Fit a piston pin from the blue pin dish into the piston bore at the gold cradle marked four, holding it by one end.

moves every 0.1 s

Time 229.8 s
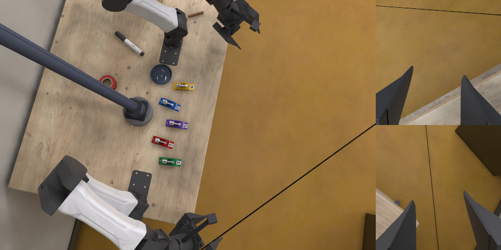C580 R517707209562579500555457428075 L549710359556581484425541447075

hold
R501500502499498500500
R502500504498496500500
R504499508497492500500
R507499512495489499500
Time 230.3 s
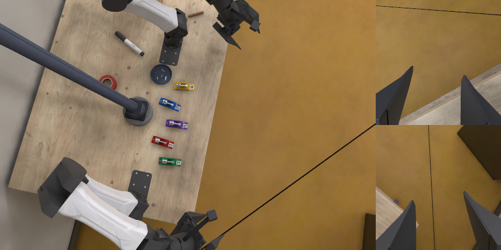C580 R518707211562579502559455433075 L549710359556581484425541447075

R508499516494485499500
R509500519493482498500
R509500520492480498500
R509500521492480498500
R509500523492480498500
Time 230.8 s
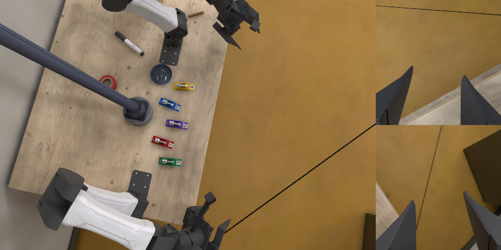C580 R522707220562578511574447459075 L549710359556581484425541447075

R508500524492480497500
R507501524492480497500
R506501524492480497500
R505501524492480497500
R504501524492480496500
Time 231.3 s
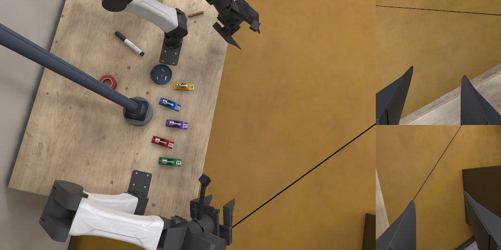C580 R525708231560577521580440491075 L549710359556581484425541447075

R504501523492480496500
R504502523492480496500
R504502524492480496500
R502502525492480495500
R501502525492480495500
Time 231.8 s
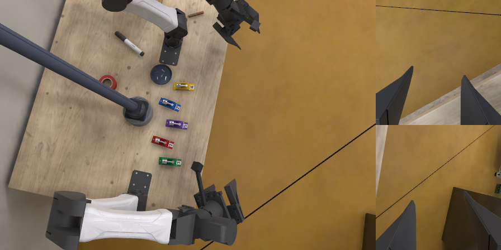C580 R526708243557576531573436524075 L549710359556581484425541447075

R501502524493480495496
R501502524493480495500
R499503525493480494497
R498503525493480494500
R498503524494480494496
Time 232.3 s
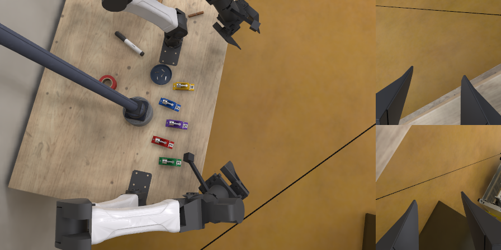C580 R525710254552576540555435552064 L549710359556581484425541447075

R498503525494480494500
R496504525494481494496
R496504526494480493500
R495504526494480493497
R495504526494480493500
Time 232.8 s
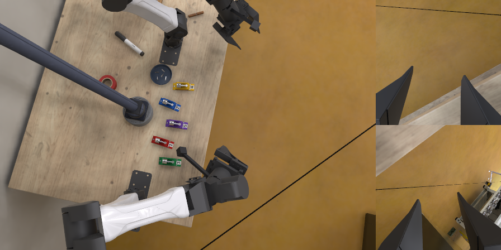C580 R524712266545575548529436572057 L549710359556581484425541447075

R494505526495480493496
R494505526495480493500
R492505526495481492496
R491504526495481492500
R491504526496480492497
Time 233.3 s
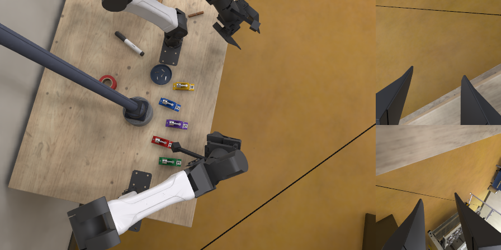C580 R520714278538574556497441581046 L549710359556581484425541447075

R490504526496480492500
R490504526496480492496
R489504526497480492500
R488504526497480491496
R486504526497480491500
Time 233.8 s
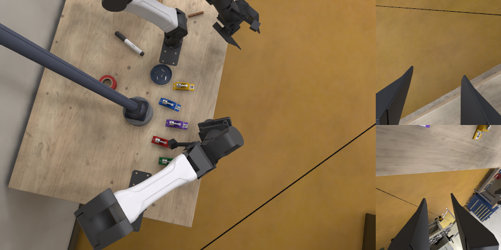C580 R515716290528573562464448577038 L549710359556581484425541447075

R486504526497481491497
R485505526497480491500
R484505526498480491496
R483505526498480491500
R482505526499481491496
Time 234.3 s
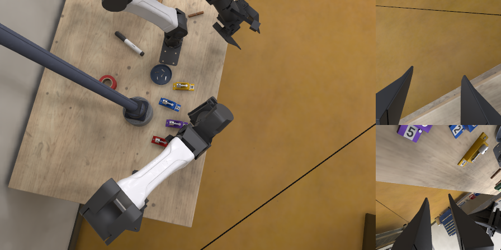C580 R507718302518572567434458563027 L549710359556581484425541447075

R481506526499480491500
R479505525499480491497
R478505525499481491500
R478504525500481491496
R477505524500481491500
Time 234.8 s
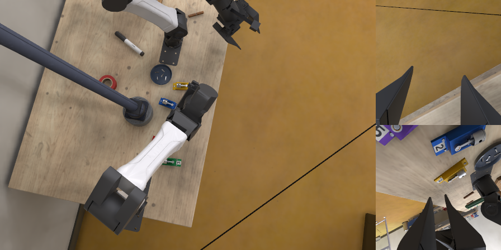C580 R497720314507571570413470539020 L549710359556581484425541447075

R476505524500480491496
R475505523500480491500
R475505523501480490497
R473505522502480490500
R472505521502480491500
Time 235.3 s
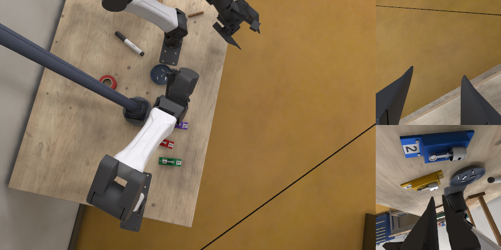C580 R485723325495570571402484509013 L549710359556581484425541447075

R470505521502481491500
R469506521502481491500
R471506519502482491500
R474505516502485493500
R480503512502489495500
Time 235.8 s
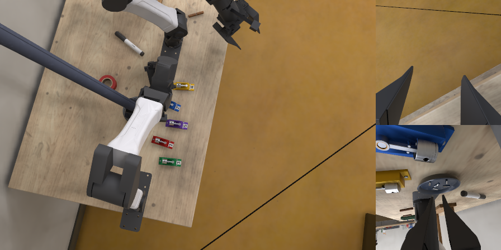C580 R473725333485570570402496483013 L549710359556581484425541447075

R487502508501492496500
R493501505
hold
hold
hold
R499505501501501501500
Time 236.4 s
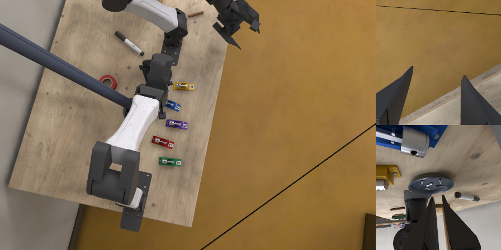C580 R469726335482570570403500476013 L549710359556581484425541447075

R497510503502502503500
R497513503502502503500
R497513502502501503500
R498510501
R498507500
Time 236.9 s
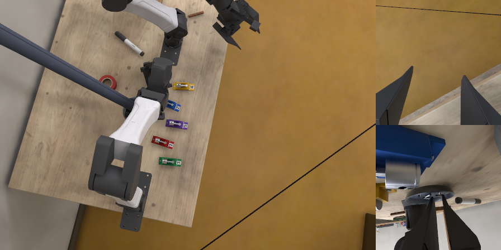C580 R468731336481567572403497478013 L549710359556581484425541447075

hold
R499502500
hold
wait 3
R499501501
R499502501500500501500
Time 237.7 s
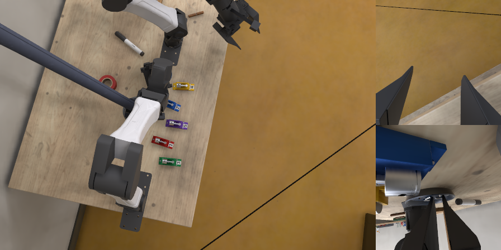C580 R468732336481567572403497478013 L549710359556581484425541447075

R499502500
R499502500
hold
R499501500
R499501500
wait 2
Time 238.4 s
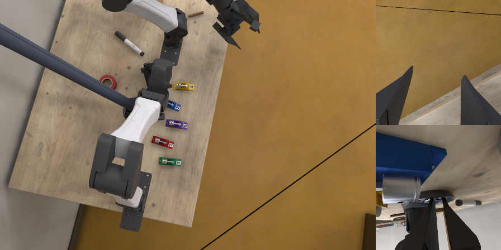C580 R468732336481567572403496478013 L549710359556581484425541447075

R499501500500500501487
hold
R499501499
hold
R499499499
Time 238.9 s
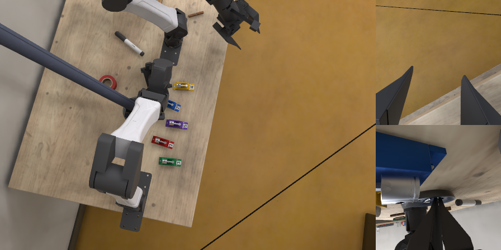C580 R468732336481566572403496478003 L549710359556581484425541447075

R499495500
R499490500
R499485500
R498485500
R499488500
